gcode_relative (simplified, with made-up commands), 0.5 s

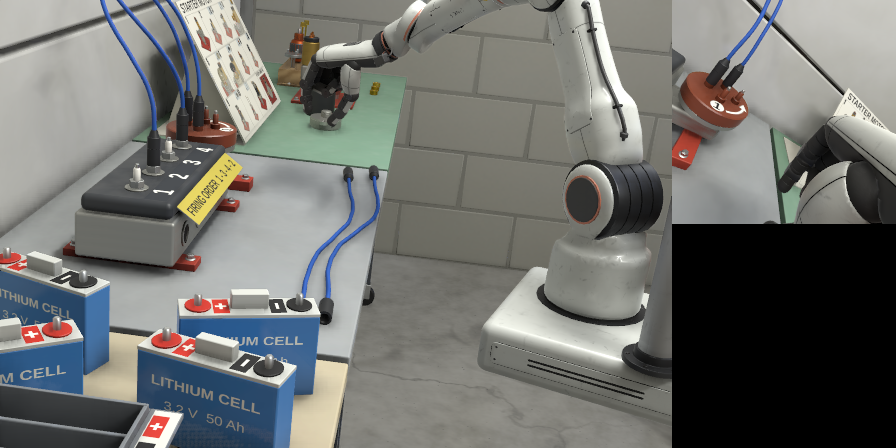R 733 -336 160, 29 -10 -95, 96 3 29, 22, tips 21 36 177, 22 97 178, 9 62 105, -14 57 94, -30 55 84. Base. Camera -115 1384 592, 39 -86 -34, -89 -44 9

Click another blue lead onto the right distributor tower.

G91 G1 X-25.6 Y-39.6 Z-32.3 A-16.0 B6.7 C10.6 S21.6
